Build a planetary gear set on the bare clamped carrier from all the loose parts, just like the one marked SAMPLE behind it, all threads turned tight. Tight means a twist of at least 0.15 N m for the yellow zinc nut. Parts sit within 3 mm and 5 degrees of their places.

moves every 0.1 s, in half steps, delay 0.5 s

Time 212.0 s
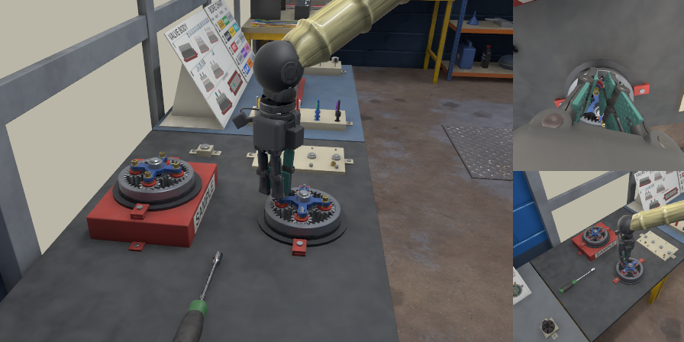C528 R509609440500600500551500586014e610497480

R508500488503392500500e505528516
R510500490502392499500e507526515
R511500491500392500500e510526515
R512500493500392500500e514526517
R514498499500392500500e514526517
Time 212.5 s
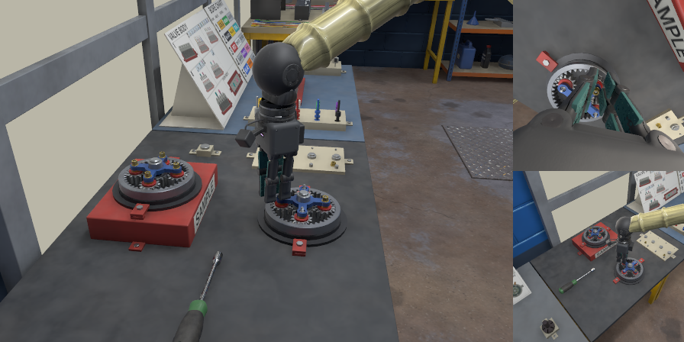C528 R509609436500600500454500589014e610506486

R514500499502396499500e512524516
R510500500500426500500
R504500499500468500485
hold
R499500498
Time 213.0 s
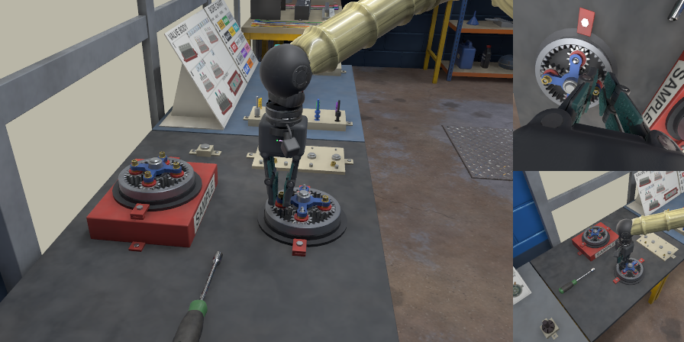C528 R512609434500600500400500508014e612513490

hold
R500500500500502500500
R496500498500532500500
R490500497500572500500e490484490
R487500500500598500500e487480487
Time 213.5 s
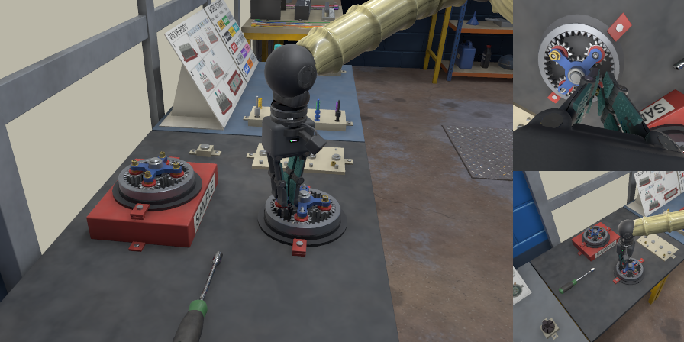C528 R514609434500600500406500465010e614516492

R486500501500606500500e489478486
R487500503500608500500e489474483
R488500507500608500500e492472483
R489500509500608500500e493472485
R493500511501610502500e496472485
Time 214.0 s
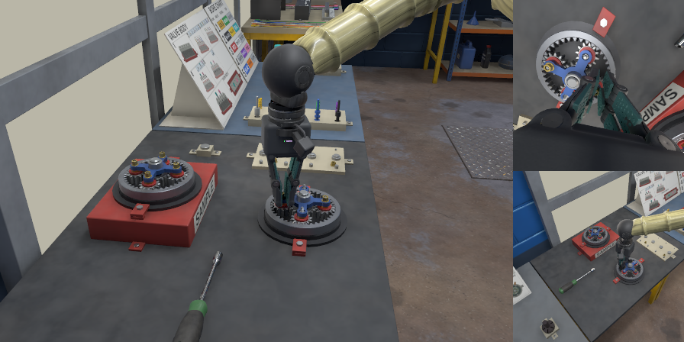C528 R512609434500600500400500500009e613515491

R494500512501610502500e498470484
R497500512500608500500e499470483
R500500513500608500500e499468480
R503500513500608500500e501464479
R507500512500610500500e501464479
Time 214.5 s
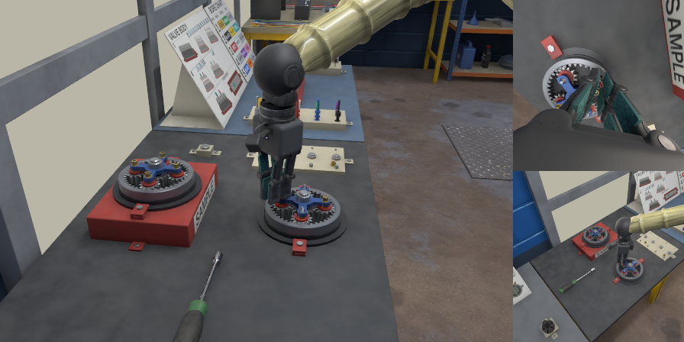C528 R509609436500600500446501584009e610508487

R509498511500610500500e500464477
R509500508500608497500e499458473
R512500506499608498500e497456467
R514498504499610498500e499452463
R516498500502614499500e495448458
